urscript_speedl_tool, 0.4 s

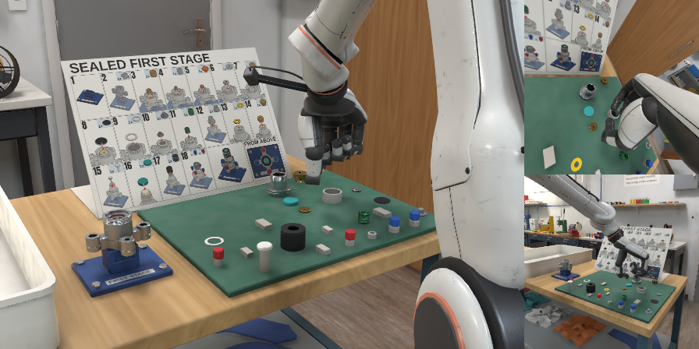R 99 346 979, -1 100 -1, 24 1 97, 11, tips 24 44 155, 25 89 156, 9 62 105, -14 57 94, -30 55 84. Base. Camera 406, 0 32 95, 100 0 0

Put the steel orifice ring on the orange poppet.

speedl(in_tool([-0.132, 0.174, 0.041, 0.01, 0.00, -0.07]), a=5)
rq_move(236)
set_thumb([0.000, 0.000, 0.000])
set_index([0.000, 0.000, 0.000])
set_middle([0.000, 0.000, 0.000])
set_ring([0.000, 0.000, 0.000])
set_little([0.000, 0.000, 0.000])
set_base([0.000, 0.000, 0.000])
